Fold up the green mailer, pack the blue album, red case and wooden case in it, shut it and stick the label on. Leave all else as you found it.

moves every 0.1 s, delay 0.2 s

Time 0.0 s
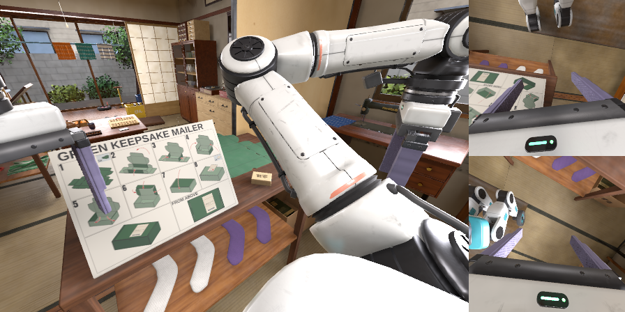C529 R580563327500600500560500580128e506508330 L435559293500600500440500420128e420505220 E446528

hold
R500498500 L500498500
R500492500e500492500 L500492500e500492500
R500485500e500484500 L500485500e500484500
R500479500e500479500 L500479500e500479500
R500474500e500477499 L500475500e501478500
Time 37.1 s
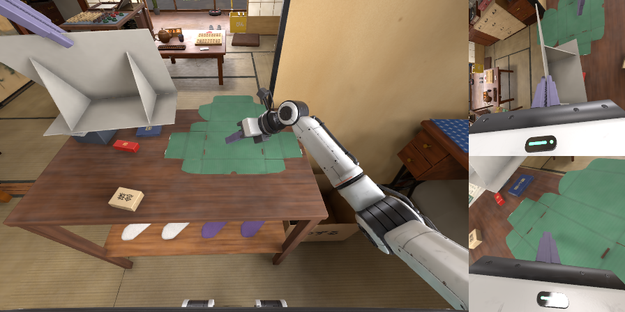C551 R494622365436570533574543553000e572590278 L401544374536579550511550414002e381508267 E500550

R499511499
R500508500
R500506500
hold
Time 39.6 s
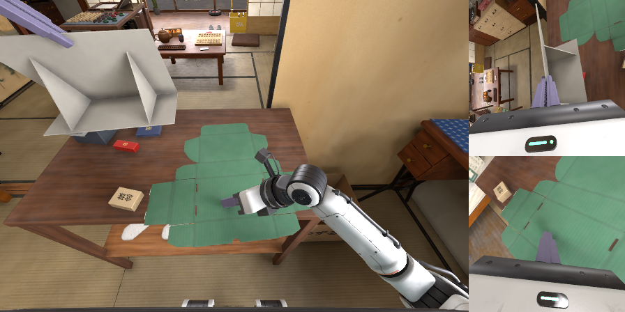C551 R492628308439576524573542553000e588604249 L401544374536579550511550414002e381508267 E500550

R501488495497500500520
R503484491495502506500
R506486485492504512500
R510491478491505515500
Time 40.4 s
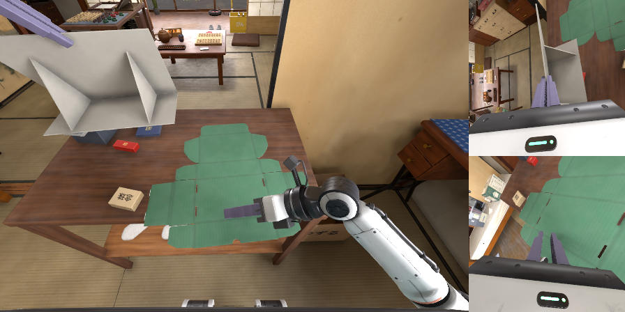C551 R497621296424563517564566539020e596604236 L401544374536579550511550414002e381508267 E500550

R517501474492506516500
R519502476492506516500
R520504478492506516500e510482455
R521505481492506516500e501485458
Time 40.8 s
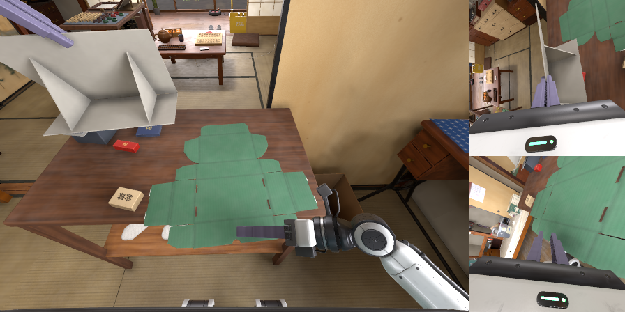C551 R504621285412545518548584524020e606598214 L401544374536579550511550414002e381508267 E500550

R522505484493507516500e494489461
R524506489494507516500e488494466
R524507494494508516500e483500473
R523509500494509516500e479506481
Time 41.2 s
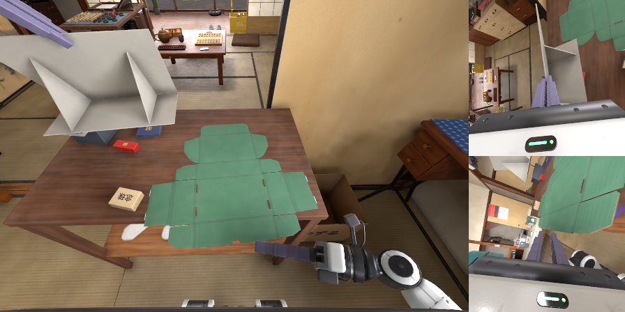C551 R514624277406525523528595510020e608591196 L401544374536579550511550414002e381508267 E500550

R521511506495509515500
R513512509497507512500
R504511508498505508500
R500507505499503504500
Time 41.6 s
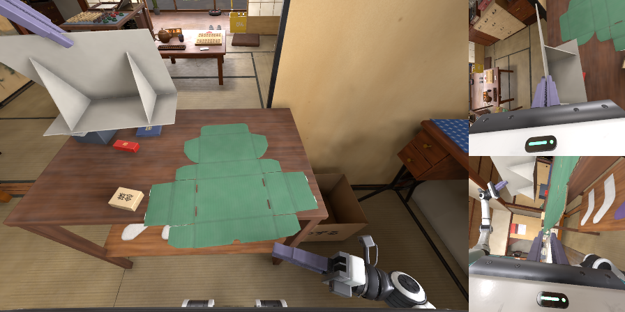C551 R524628278406505535506600501020e599593186 L401544374536579550511550414002e381508267 E500550

hold
hold
hold
R495500508
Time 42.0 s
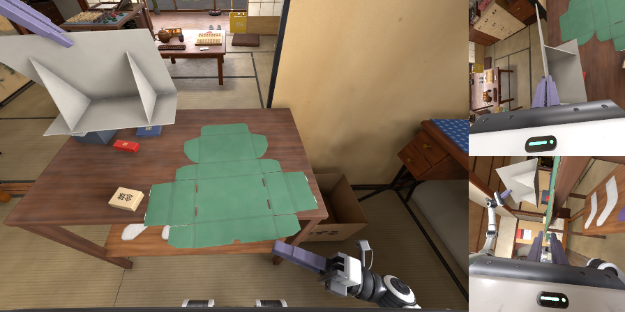C551 R525631279408500538500600500020e594596187 L401544374536579550511550414002e381508267 E500550

R489500517500501500500
R484500517
R482500513
R484500509500501500500
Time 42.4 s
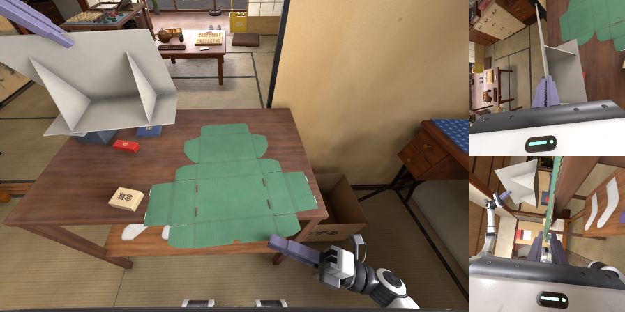C551 R521631284408500539500600500020e593598190 L401544374536579550511550414002e381508267 E500550

R488500505
R494500502
hold
R500500500
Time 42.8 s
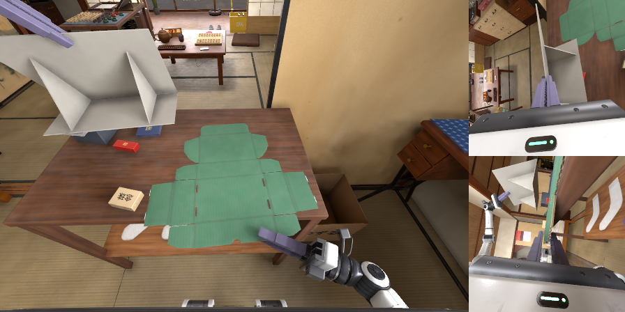C551 R515631288408500540500600500020e590602193 L401544374536579550511550414002e381508267 E500550

R500500500500500500492
hold
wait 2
R500500500500500500495
hold
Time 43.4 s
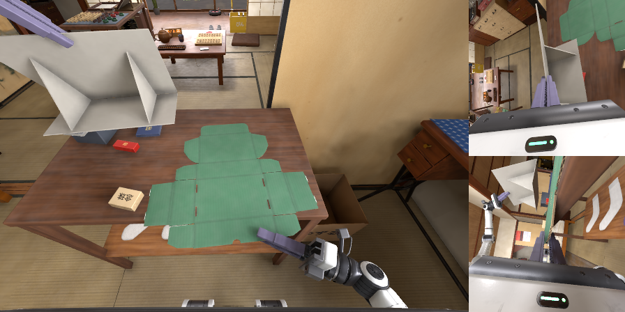C551 R515631288408500540500600500012e590602193 L401544374536579550511550414002e381508267 E500550

R500500500500500500497
hold
hold
R500500498503501500500
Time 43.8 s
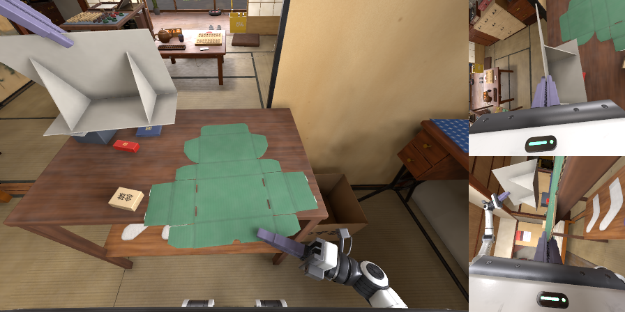C551 R515630288408500540500600500002e590602193 L401544374536579550511550414002e381508267 E500550

R500499497507501500500
R499497496511501500500
R499495496515502501500
R499495497516502502500
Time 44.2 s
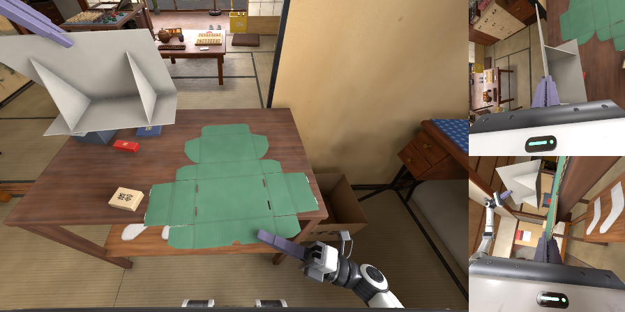C551 R515630287409497540500600507002e588602192 L401544374536579550511550414002e381508267 E500550

R498495498516502502500
R498495498516502501500
R499495499516502501500
R499494500517502501500
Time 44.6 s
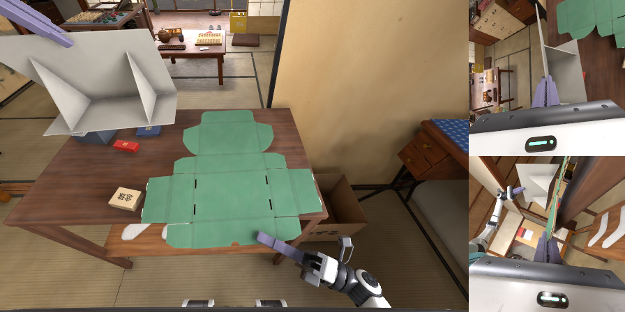C551 R514628285410486541499595530002e581604190 L401544374536579550511550414002e381508267 E500550

R499494501516502501500
R498495501513502501500
R499497501509501501500
hold
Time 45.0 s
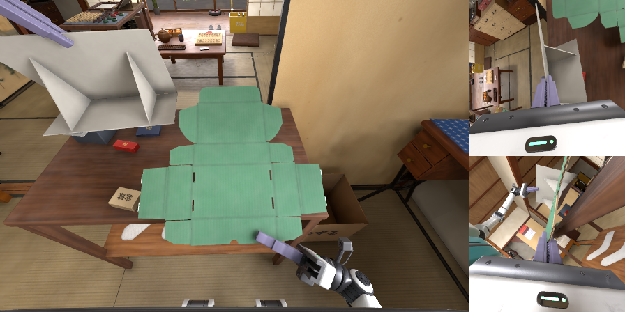C551 R514626286412474539499584554002e575607193 L401544374536579550511550414002e381508267 E500550

R500499500502500500500
hold
hold
L519506502503499504500
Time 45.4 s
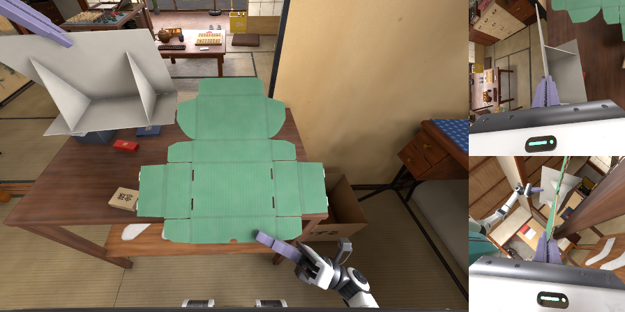C551 R513625286412473538499582557002e574608194 L401544374536579550511550414002e381508267 E500550

L538511505505498508500e496499496
L546508511506497508500e504495503
L544505518506496507500
L543503521505496507500
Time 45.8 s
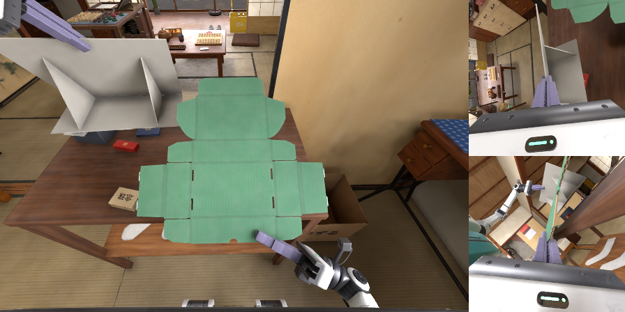C551 R513625286412473538499582557002e574608194 L411547376528579555509555417002e380507265 E500550

L544501520503498505500
L545502519502501503500e526497525
L545504518501503501500
L546506516500505498500
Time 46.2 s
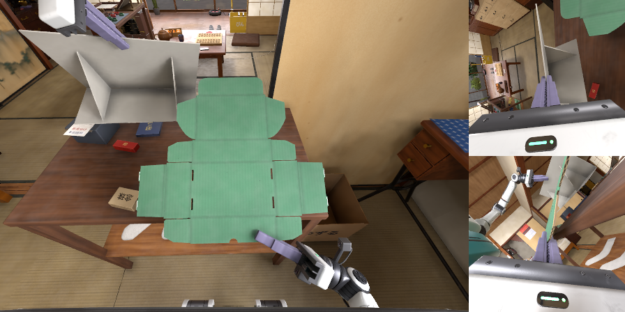C551 R513625286412473538499582557002e574608194 L431549384518578560508560420002e389502273 E500550

L547507513499507497500
L547509511498508497500
L547510509497509496500
L548512507497510495500e529513521
